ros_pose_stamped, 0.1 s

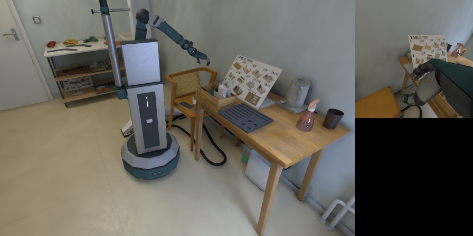R 21 -526 948, 39 -36 -85, -68 -73 0, 52, tips 15 13 124, 24 80 126, 7 80 126. Base. Camera -1441 166 1475, 79 -25 -56, -31 -95 -2
pose: {position: {x: 0.0208, y: -0.5262, z: 0.9481}, orientation: {x: 0.895, y: -0.352, z: 0.255, w: 0.102}}
gripper: {position: 0.0517}
thumb: {thumb_x: 0.0152, thumb_y: 0.0135, thumb_z: 0.1242}
index: {index_x: 0.0235, index_y: 0.0802, index_z: 0.1258}
middle: {middle_x: 0.0066, middle_y: 0.0801, middle_z: 0.1256}
base: {forward: 0.0000, left: 0.0000, turn_left: 0.000}

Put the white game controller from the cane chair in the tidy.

pose: {position: {x: 0.0408, y: -0.5286, z: 0.8993}, orientation: {x: 0.901, y: -0.336, z: 0.257, w: 0.096}}
gripper: {position: 0.0519}
thumb: {thumb_x: 0.0154, thumb_y: 0.0132, thumb_z: 0.1246}
index: {index_x: 0.0235, index_y: 0.0804, index_z: 0.1259}
middle: {middle_x: 0.0066, middle_y: 0.0802, middle_z: 0.1256}
